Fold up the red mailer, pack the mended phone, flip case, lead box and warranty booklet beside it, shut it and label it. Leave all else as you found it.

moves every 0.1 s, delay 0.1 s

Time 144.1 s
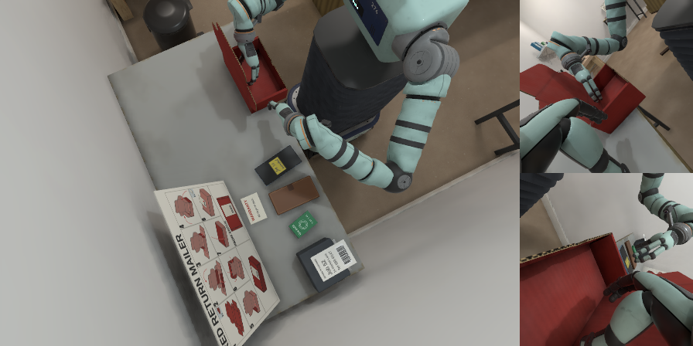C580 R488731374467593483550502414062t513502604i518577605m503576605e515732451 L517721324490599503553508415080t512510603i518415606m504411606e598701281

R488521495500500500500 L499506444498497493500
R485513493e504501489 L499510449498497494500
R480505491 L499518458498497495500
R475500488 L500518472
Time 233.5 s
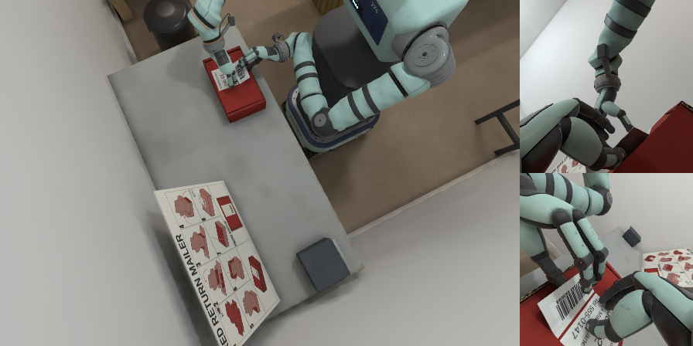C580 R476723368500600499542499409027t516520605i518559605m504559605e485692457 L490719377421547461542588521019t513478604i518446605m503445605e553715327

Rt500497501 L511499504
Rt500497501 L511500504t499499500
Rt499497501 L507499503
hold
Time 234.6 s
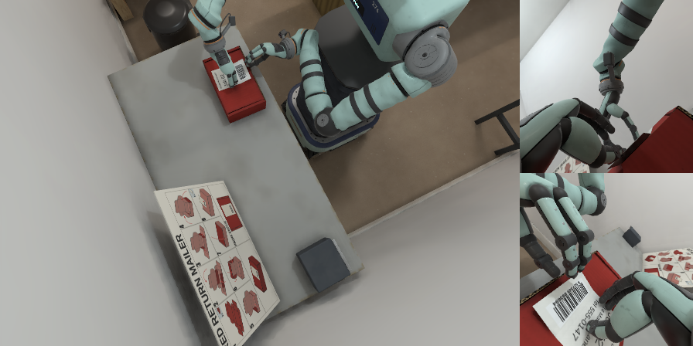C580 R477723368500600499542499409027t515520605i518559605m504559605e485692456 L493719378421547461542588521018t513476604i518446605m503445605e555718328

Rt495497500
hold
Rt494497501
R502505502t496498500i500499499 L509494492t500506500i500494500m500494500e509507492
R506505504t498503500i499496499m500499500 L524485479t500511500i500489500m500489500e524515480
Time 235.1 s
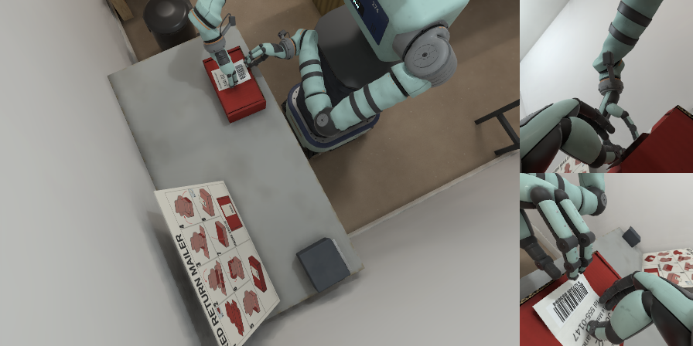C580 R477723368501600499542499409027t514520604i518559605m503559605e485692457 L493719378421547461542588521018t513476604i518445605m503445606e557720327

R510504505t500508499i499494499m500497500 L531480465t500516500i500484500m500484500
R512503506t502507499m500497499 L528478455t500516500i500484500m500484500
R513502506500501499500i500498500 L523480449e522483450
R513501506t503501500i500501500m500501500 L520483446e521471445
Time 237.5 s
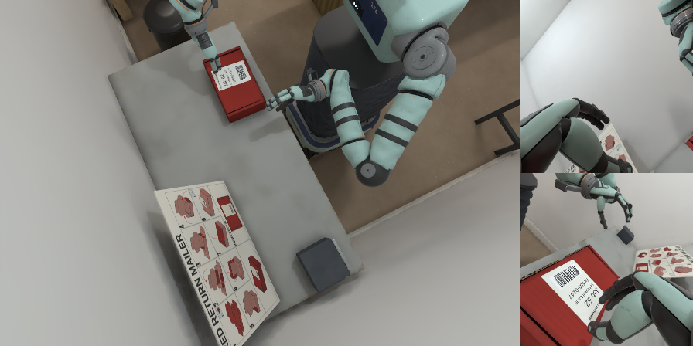C580 R463712380500600498541498409027t513519605i518559605m504559605e483684466 L512704335421547461542588521059t512497604i518425605m503424606e580700286

R484484546
R484485547
R489488537
R496493518
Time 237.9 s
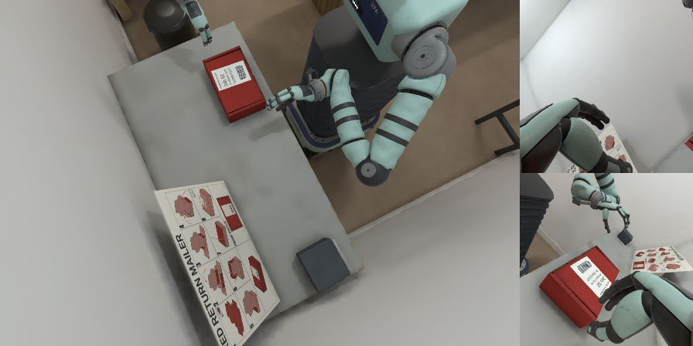C580 R456706400500600498541498409027t513519605i518559605m504559605e485679479 L512704335421547461542588521059t512497604i518425605m503424606e580700286

hold
hold
R501499499
hold
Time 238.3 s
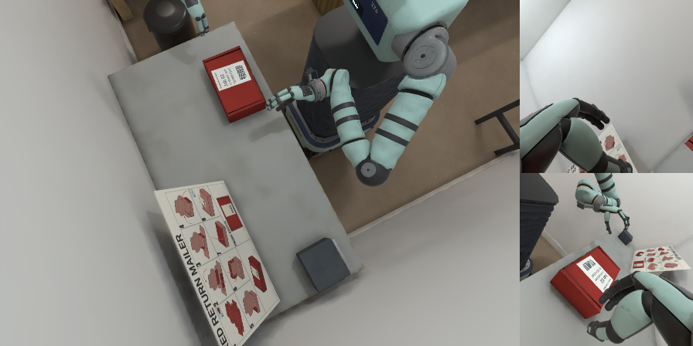C580 R455705402501600499541498409027t513519605i518559605m504559605e486679479 L512704335421547461542588521059t512497604i518425605m503424606e580700286

hold
R501499501 L503498501
hold
L501499501
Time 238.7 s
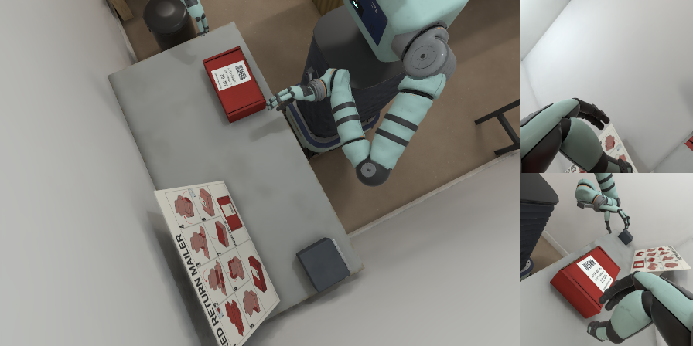C580 R455705402501600499541498409027t513519605i518559605m504559605e486679479 L512704335421547461542588521059t512497604i518425605m503424606e581700286

L501499501
hold
hold
hold
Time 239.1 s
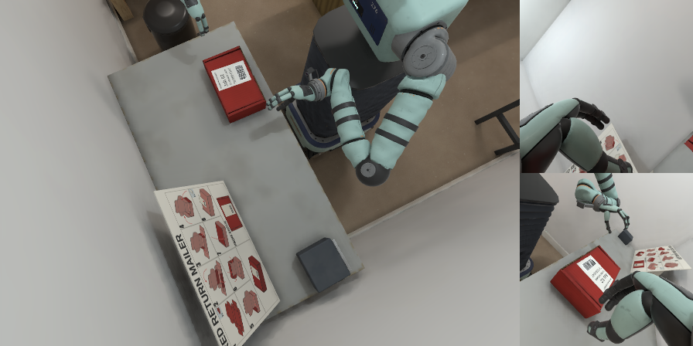C580 R455705402501600499541498409027t513519605i518559605m504559605e486679479 L512704335421547461542588521059t512497604i518425605m503424606e580700286

hold
hold
hold
hold
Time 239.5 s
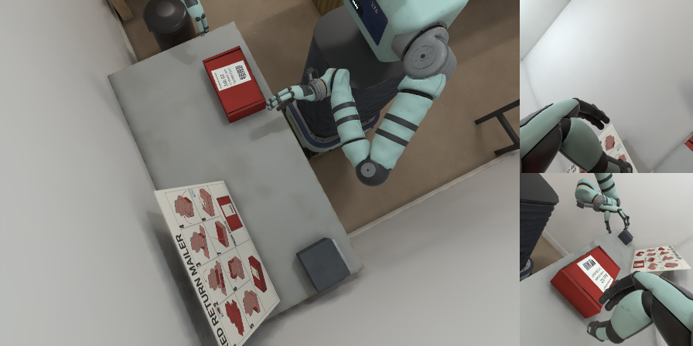C580 R455705402501600499541498409027t513519605i518559605m504559605e486679479 L512704335421547461542588521059t512497604i518425605m503424606e580700286

hold
hold
hold
hold
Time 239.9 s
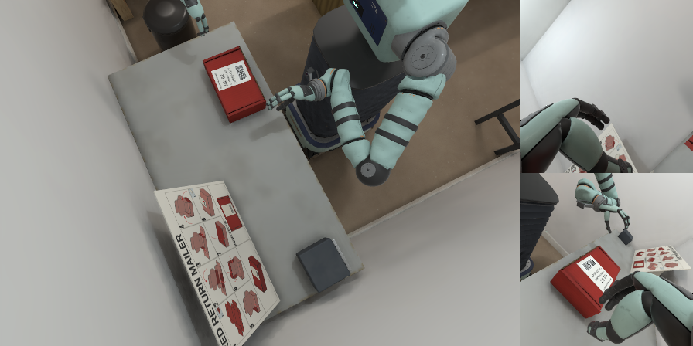C580 R455705402501600499541498409027t513519605i518559605m504559605e486679479 L512704335421547461542588521059t512497604i518425605m503424606e580700286

done
